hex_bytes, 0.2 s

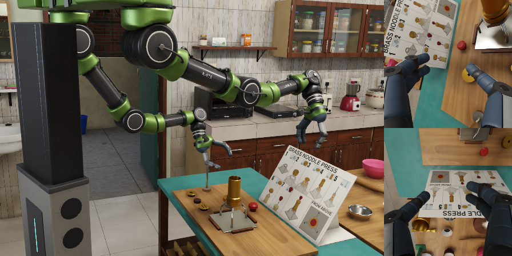R 455 395 1339, -11 99 -5, -46 -1 89, 61, tips 0 -40 145, 12 39 146, -12 38 146. L 153 552 1565, 76 57 -32, -65 66 -38, 62, tips 0 40 145, 12 -39 147, -12 -39 147. Base. Camera 774, 1 25 97, 100 -2 0

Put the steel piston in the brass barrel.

80080080080080080082580080080080080080080080080070B7376FAB3B7EC50A826800800800800800800800800800800800800
